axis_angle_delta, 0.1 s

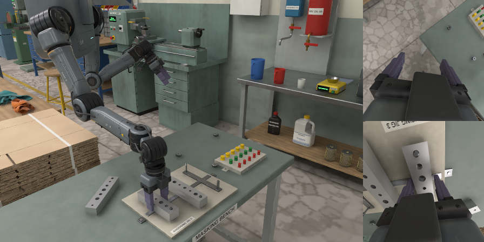R 467 -563 858, 0 0 -100, -67 -75 0, 54. L 430 202 1084, 57 0 -82, 0 -100 0, 94. Base. Camera 613 -1413 1526, -6 92 -39, 100 6 -2

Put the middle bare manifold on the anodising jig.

right position: 0.0 0.0 0.3; rotation: 0.15 -0.54 -0.83 0.1
left position: 0.0 0.0 0.0
base: 0.0 0.0 0.0
